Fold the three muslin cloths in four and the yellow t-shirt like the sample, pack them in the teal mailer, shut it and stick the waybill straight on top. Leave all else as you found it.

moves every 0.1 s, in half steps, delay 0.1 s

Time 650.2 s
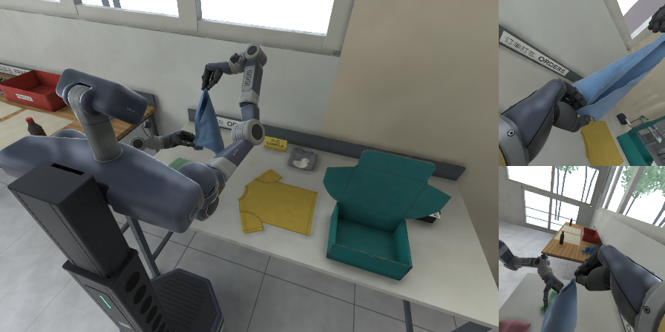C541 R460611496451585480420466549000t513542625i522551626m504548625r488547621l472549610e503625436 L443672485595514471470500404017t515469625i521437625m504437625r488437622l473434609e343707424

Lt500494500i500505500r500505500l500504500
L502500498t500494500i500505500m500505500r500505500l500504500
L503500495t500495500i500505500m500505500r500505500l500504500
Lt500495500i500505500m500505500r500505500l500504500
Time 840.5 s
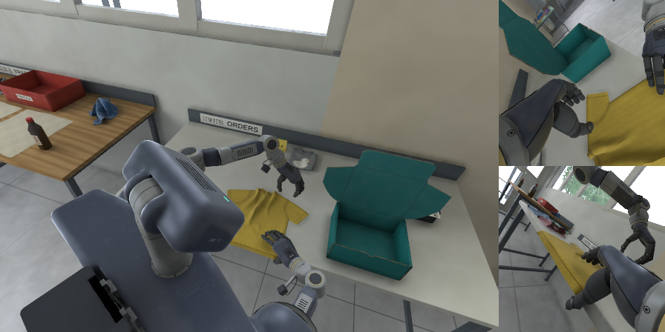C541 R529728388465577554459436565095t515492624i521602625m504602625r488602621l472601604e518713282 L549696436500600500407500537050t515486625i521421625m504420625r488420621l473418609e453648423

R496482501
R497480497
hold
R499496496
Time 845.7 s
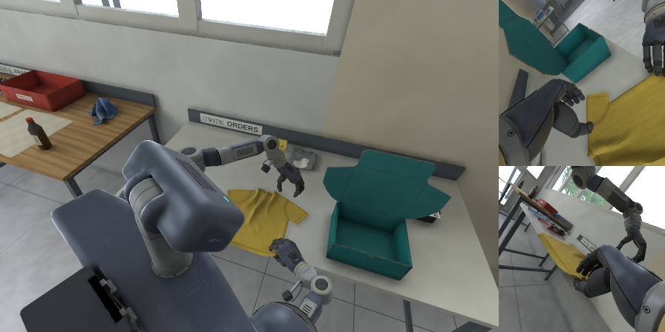C541 R532725381466577554459436565012t515533624i521560625m504560626r488561622l472562609e517713279 L549696436500600500407500537050t515486625i521421625m504420625r488420621l473418609e453648423

R503502493t500504500i500495500m500495500r500495500l500495500
Rt500504500i500495500m500495500r500495500l500495500
R501500496t500504500i500495500m500494500r500495500l500495500
R501502496t500504500i500495500m500494500r500495500l501495500
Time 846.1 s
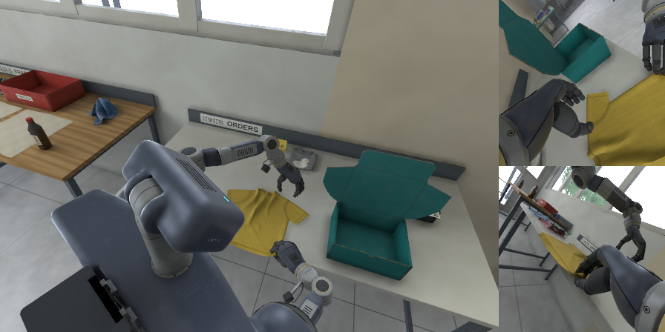C541 R533726380466577554459436565001t515538624i521555626m504553626r488554622l472556609e516713279 L549696436500600500407500537050t515486625i521421625m504420625r488420621l473418609e453648423

Rt500505500i500494500m500494500r500495500l501495500
Rt500506500i500493499m500495499r500495500l501495500
Rt500508499i500493498r500496500l500496500
Rt500507498i500495498
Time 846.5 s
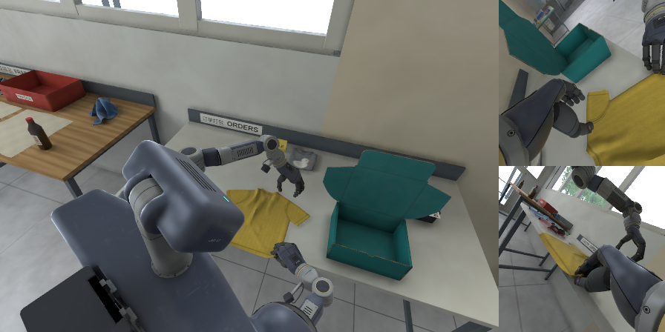C541 R533726380465577554459436565000t515537626i521552626m504550627r488549622l473551609e516713279 L549696436500600500407500537050t515486625i521421625m504420625r488420621l473418609e453648423

Rt501512496i499493498m500495498
Rt501514495i499492497m500494497
hold
hold
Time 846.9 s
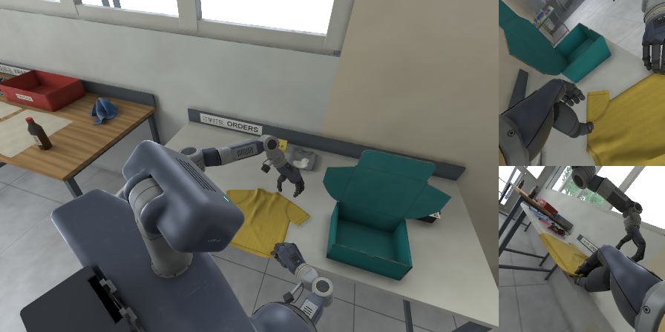C541 R533726380465577554459436565000t515538626i522552626m503549626r488547622l472549609e516713279 L549696436500600500407500537050t515486625i521421625m504420625r488420621l473418609e453648423

hold
hold
R498494500497500497500
R496486501492498493500
R493478504486496491500
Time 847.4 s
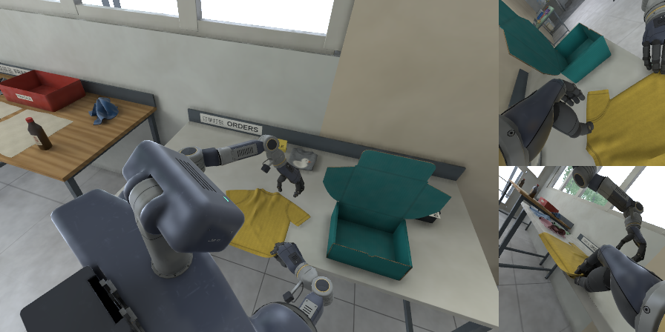C541 R533725380467579552457438566000t515539625i522552626m503549626r488547622l472549609e517713279 L549696436500600500407500537050t515486625i521421625m504420625r488420621l473418609e453648423

R491474506483494489500
R489474506481492488500
R487474507481492486500
R487476507482492485500
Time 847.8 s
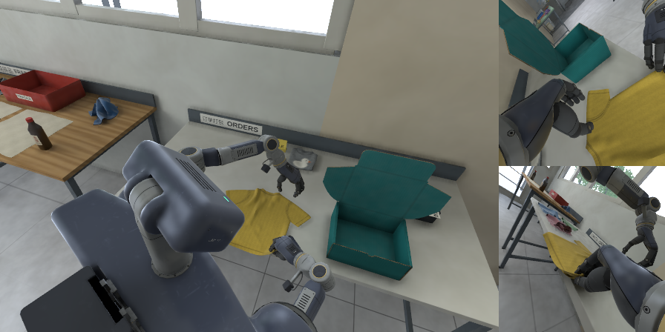C541 R531720382472588538449453571000t515539625i522552626m503549626r488547622l472549609e521712285 L549696436500600500407500537050t515486625i521421625m504420625r488420621l473418609e453648423

R485478507482492485500
R485480507482494485500
R483482506483494487500
R486486503485494489500
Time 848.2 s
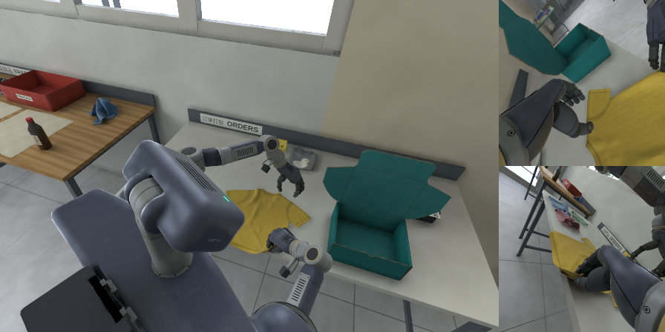C541 R528716383480594526441467574000t515539625i522552626m503549626r488547622l472549609e525712291 L549696436500600500407500537050t515486625i521421625m504420625r488420621l473418609e453648423

R490492502490494492500
R494496501
hold
hold
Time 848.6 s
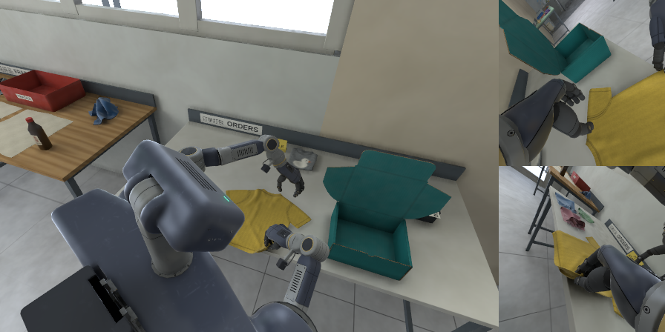C541 R527715383483597520438474574000t515539625i522552626m503549626r488547622l472549609e528710296 L549696436500600500407500537050t515486625i521421625m504420625r488420621l473418609e453648423

hold
L505498493500494500500t500498500i500502500m500501501r500501500l500501500
L513500485500490500500t500497499m500500501r500503500l500503500
L522500479500484500500t500492499i500504500m500501500
L527502474500478500500t500499500i500501500e508490500
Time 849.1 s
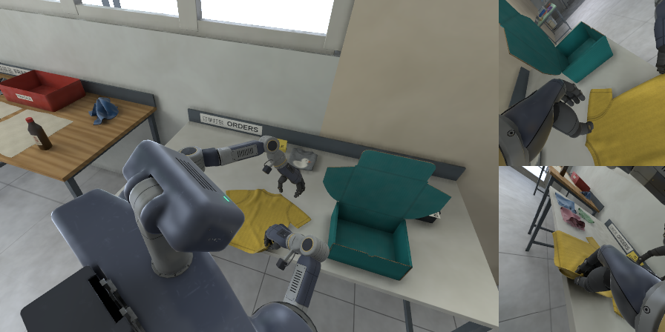C541 R527715383483597520438474574000t515539625i522552626m503549626r488547622l472549609e528710295 L550696435500600500406500534048t515484624i521422625m504421626r488420621l473419609e453648423

L532506470502472500500t500495500i500503500m500503500e508484500
L534510468502468500500t500503500i500499500m500502500
L532512468500468500500t500502500
L529514471500468500500
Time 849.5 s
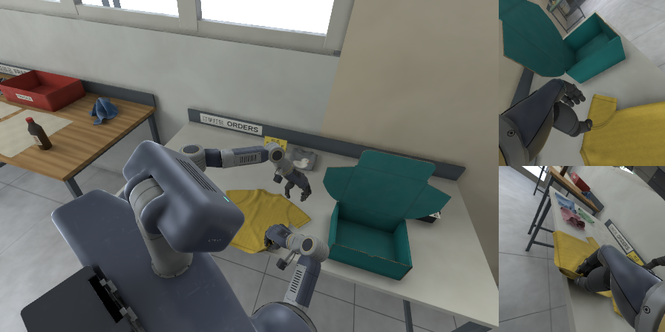C541 R527715383483597520438474574000t515539625i522552626m503549626r488547622l472549609e528711295 L557698429500600500401500514041t515480624i521425625m504423625r488422621l473421609e455645423

L527518474500468500500
L524522478500466500500
L520524479500466500500e527482494
L517526482502468500500
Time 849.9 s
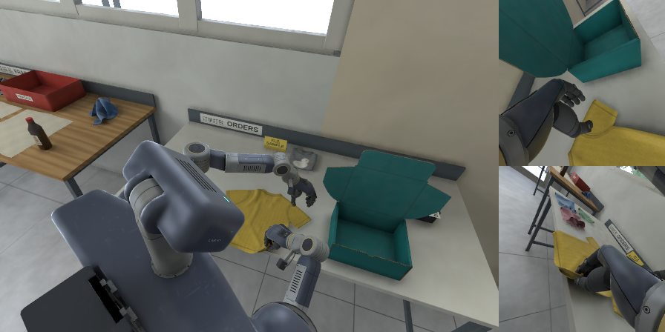C541 R527715383483596520438474574000t515539625i522552626m503549626r488547622l472549609e528711296 L563703423499600500401499486045t515483624i521423625m504423625r488422621l473421609e461642422

L513528485502468498500
R500498498 L510530488500468498500
L506534490500468500500
L503536495500470500500
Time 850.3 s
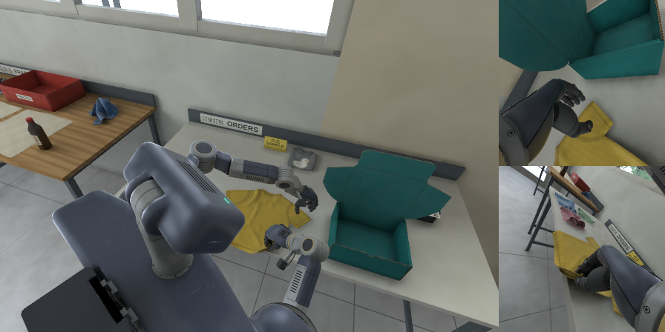C541 R527715383483596520438474574000t515539625i522552626m503549626r488547622l472549609e528711296 L566710421500600500407500463045t515483624i521423625m504423625r488422621l473421609e466641420

L500542498500482500500e519514492
L500546498
L500538498
L497530497
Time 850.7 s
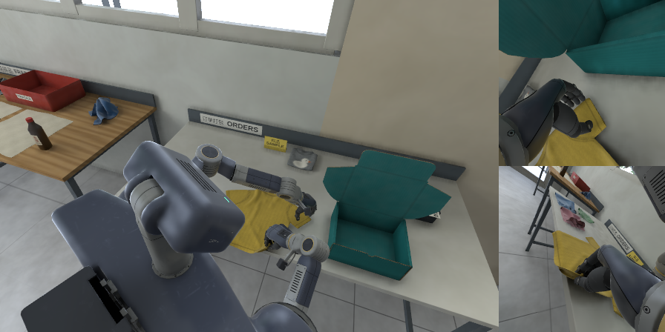C541 R527715383483596520438474574000t515539625i522552626m503549626r488547622l472549609e528711296 L567718421500600500412500453045t515483624i521423625m504423625r488422621l473421609e468644419

L498520498
L498516498
L500514498
L500514498
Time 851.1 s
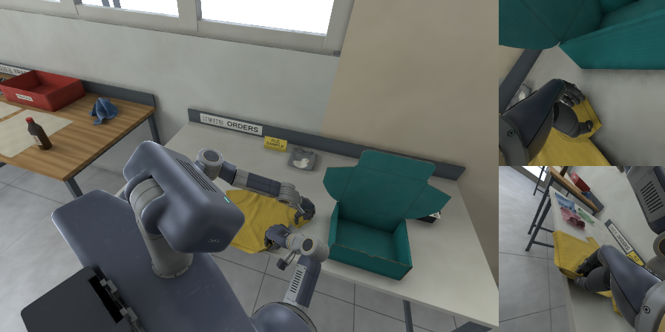C541 R527715383483596520438474574000t515539625i522552626m503549626r488547622l472549609e528711296 L567724421500600500412500453045t515483624i521423625m504423625r488422621l473421609e469648418

L500508498
hold
hold
Lt500496500i500504500m500503500r500504500l500504500
Lt500488500i500511500m500511500r500512500l500512500
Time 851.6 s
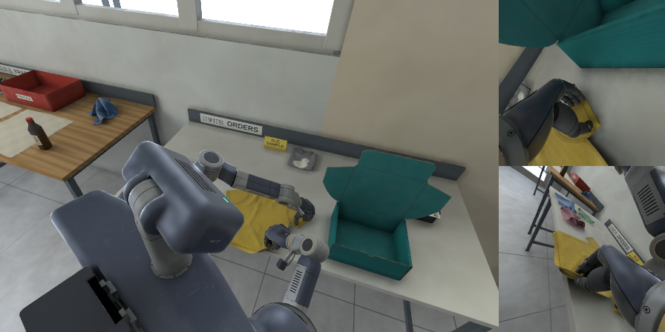C541 R527715383483596520438474574000t515539625i522552626m503549626r488547622l472549609e528711296 L567725421501600500412501453044t515483624i521424625m504424625r488422621l473421609e469649418

Li500511500m500511500
Lt500493500i500508500m500507500r500507500l500506500
Lt501496499i500502500m500499500r500505500l500504500
Lt501492498i500503499m500501500r500505500l500504500
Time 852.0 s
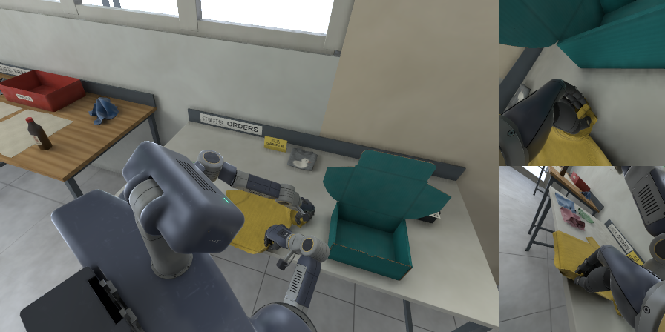C541 R527715383483596520438474574000t515539625i522552626m503549626r488547622l472549609e528711296 L567725421501600500412501453024t515473624i521434625m504434625r488434621l473432609e469649418

Li500503499
hold
Li500502500l500502500
Lt500498500i500502500m500501500r500501500
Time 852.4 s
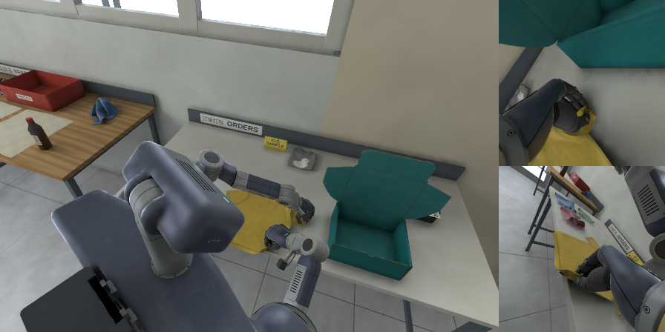C541 R527715383483596520438474574000t515539625i522552626m503549626r488547622l472549609e528711296 L567725421501600500412501453014t516466623i521437624m504436624r488438621l472436609e469649418

hold
Lt500498500m500501500r500501500l500501500
Li500502500m500501500r500502500l500502500
Lt500498499
Lm500501500
hold
Lt500498500
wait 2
Li500501500m500501500r500501500l500501500
hold
Lt500501501i500500501m500501501
Lt500502501i500499501m500500501l500501500
Lr500501500
Lt500497499i500502500m500502500r500502500l500502500
Lt500496499
hold
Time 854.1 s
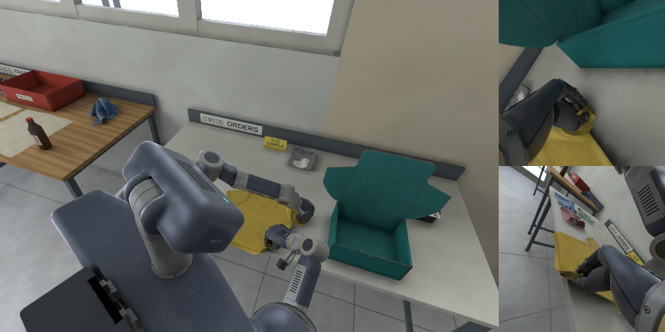C541 R527715383483596520438474574000t515539625i522552626m503549626r488547622l472549609e528711296 L567725421501600500412501453008t516463623i521441624m504440624r488443621l472441609e469649418

Lt500496499l500501500
Li500502499m500501500r499501500
Li500502500
Ll500501500
Lr500501500
Lm500501500
Lt500497499
hold
Li500502499r500501500l500501500
Lm500501500
hold
Li500501500
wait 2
L495500497
L496496499498498500500
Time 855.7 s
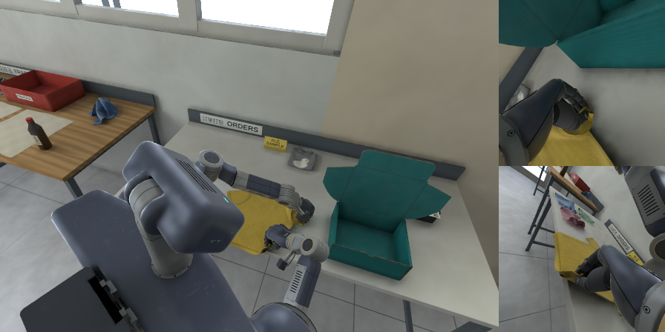C541 R527715383483596520438474574000t515539625i522552626m503549626r488547622l472549609e528711296 L567725421501600500412501453002t515461622i521444624m504443624r487446621l472444609e469649418

L496490499496496499500
L496482501496496499500
L494476501495496497500e495484505
L490474502495494497500e489482506
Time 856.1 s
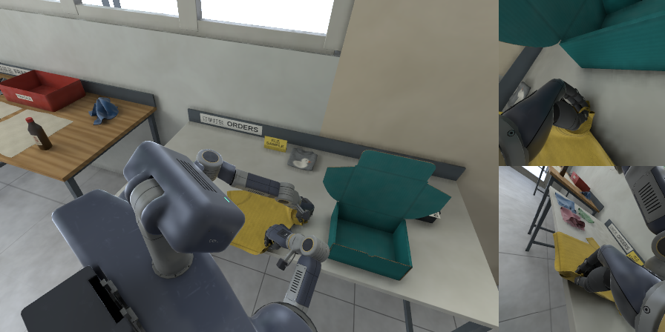C541 R527715383483596520438474574000t515539625i522552626m503549626r488547622l472549609e528711296 L567722421501600497413500451002t515460622i521443625m504443624r487446621l472444609e467647419

L488474503495494497500
L489472505493494495500
R498500498498500498500 L485472505490492494500
L483470506490490492500
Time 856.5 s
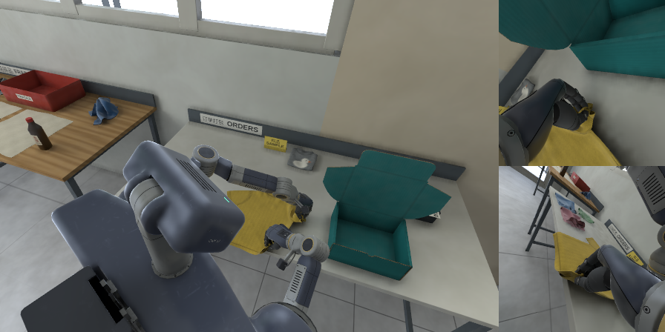C541 R527715383483597520438474574000t515539625i522552626m503549626r488547622l472549609e528711296 L564717422505600493415500447002t515460622i521443625m504443624r487446621l472444609e462645421

R496498501498498498500 L477470509488488492500
R496498501497498497500 L474468510486488491500
R494498501 L470468511485488489500
R494498501497500497500 L468470511487486488500e451496509
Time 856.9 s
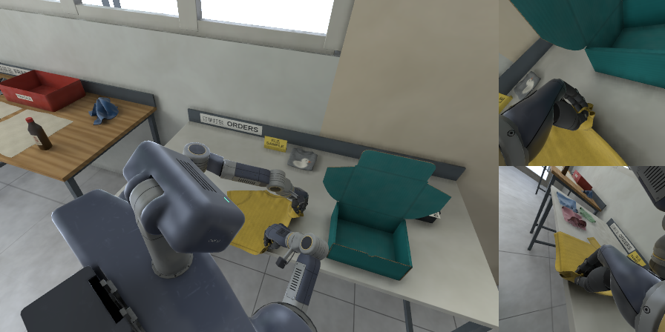C541 R526715384485597517436477574000t515539625i522552626m503549626r488547622l472549609e528710297 L560710424513598484420500439002t515460622i521443625m504443624r487446621l472444609e453644424

R494498501497498497500 L466474512487486488500e450498507
R494498499495498495500 L466478514485486489500e450502505
R494500499492498493500 L466484512485484489500
R492498502492496493500 L466484512489484486500
